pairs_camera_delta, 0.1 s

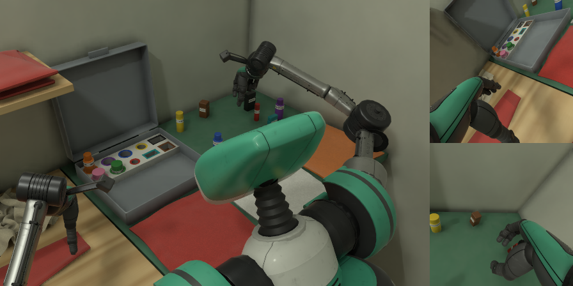R 76 -144 1368, -19 81 56, -6 -58 82, 38, tips 15 20 124, 24 74 125, 6 73 125, -10 40 66, -21 39 60. L -299 179 903, 0 83 56, 28 54 -80, 96, tips 15 12 123, 21 -106 124, 4 -106 125, -13 -107 122, -28 -104 102. Base. Camera 789, 0 -83 -56

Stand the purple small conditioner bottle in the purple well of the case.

R: position x=+42 y=-16 z=+24 rotation rx=+0.0 ry=+3.1 rz=+3.5 grip=+1 thumb thumb_x=+0 thumb_y=+0 thumb_z=+0 index index_x=+0 index_y=-1 index_z=+0 middle middle_x=+0 middle_y=+0 middle_z=+1 ring ring_x=+0 ring_y=+0 ring_z=+0 little little_x=+0 little_y=+0 little_z=+0 | L: position x=+0 y=+0 z=+0
